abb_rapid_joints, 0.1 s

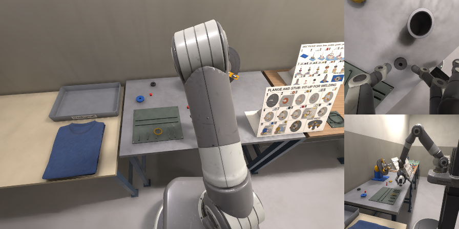R joints -27 37 -32 124 31 34 96, 493 -9 906, 0 0 -100, -77 -64 0, 51, tips 0 -39 176, 30 124 157, 0 36 178, -30 124 157. Torso joints 834. Base. Head 0 54. Camera 12 157 1693, 59 0 -81, 0 -100 0
MoveAbsJ [-27.4,36.8,-32.2,124.1,30.7,34.4,96.2], vmax, fine, tool0;
g_MoveTo 51.4;
Set_thumb [0.0,-38.6,175.7];
Set_index [30.3,124.1,157.2];
Set_middle [0.0,36.1,177.8];
Set_ring [-30.3,124.5,157.1];
Set_torso [833.6];
Set_base [0.0,0.0,0.0];
Set_head [-0.1,53.9];

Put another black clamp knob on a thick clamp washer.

MoveAbsJ [-25.4,38.6,-30.0,124.0,33.6,32.2,94.7], vmax, fine, tool0;
g_MoveTo 51.5;
Set_thumb [0.0,-38.8,175.7];
Set_index [30.3,123.7,157.4];
Set_middle [0.0,36.2,177.8];
Set_base [-0.1,0.0,0.0];
